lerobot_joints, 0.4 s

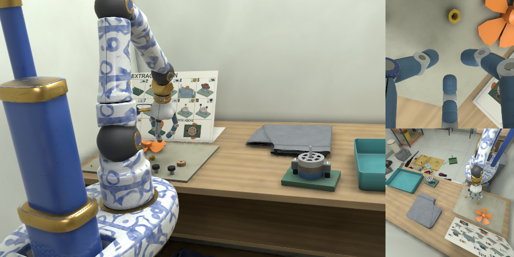R joints -19 9 -6 130 30 31 -28, 427 142 113, 18 28 -94, 94 24 25, 30, tips 0 -23 146, 20 12 147, -19 11 147. Torso joints 484. Base. Camera -686 -712 595, 80 52 -32, 51 -85 -10
{"j1.pos": -18.6, "j2.pos": 9.4, "j3.pos": -6.5, "j4.pos": 129.6, "j5.pos": 30.1, "j6.pos": 30.6, "j7.pos": -28.4, "grip.pos": 21, "thumb_x.pos": 0.0, "thumb_y.pos": -23.0, "thumb_z.pos": 146.4, "index_x.pos": 19.7, "index_y.pos": 11.6, "index_z.pos": 146.6, "middle_x.pos": -19.5, "middle_y.pos": 11.3, "middle_z.pos": 146.8, "t1.pos": 483.6, "forward.pos": 0.0, "left.pos": 0.0, "turn_left.pos": 0.0}

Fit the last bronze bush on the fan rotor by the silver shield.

{"j1.pos": -37.4, "j2.pos": 21.8, "j3.pos": -12.4, "j4.pos": 117.3, "j5.pos": 9.9, "j6.pos": 38.2, "j7.pos": 1.5, "grip.pos": 21, "thumb_x.pos": 0.0, "thumb_y.pos": -22.7, "thumb_z.pos": 146.4, "index_x.pos": 19.9, "index_y.pos": 11.8, "index_z.pos": 146.7, "middle_x.pos": -19.8, "middle_y.pos": 11.8, "middle_z.pos": 146.8, "t1.pos": 483.4, "forward.pos": 0.0, "left.pos": 0.0, "turn_left.pos": 0.0}
